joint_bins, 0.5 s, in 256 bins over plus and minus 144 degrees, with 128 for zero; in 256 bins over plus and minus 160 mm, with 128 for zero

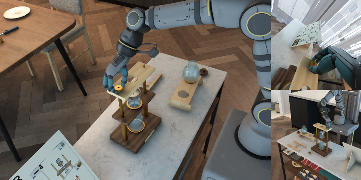R joints 2 15 8 94 35 58 -77, 492 133 302, -1 -1 -100, 40 92 -1, 18, tips 11 23 104, 18 54 105, 3 53 104. Torso joints 574. Base. Camera 117 589 843, 41 -60 -69, -85 -52 -5

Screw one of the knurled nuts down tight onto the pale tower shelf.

116 122 126 135 86 115 204 8 129 130 127 127 125 127 128 126 128 128 128 128 128
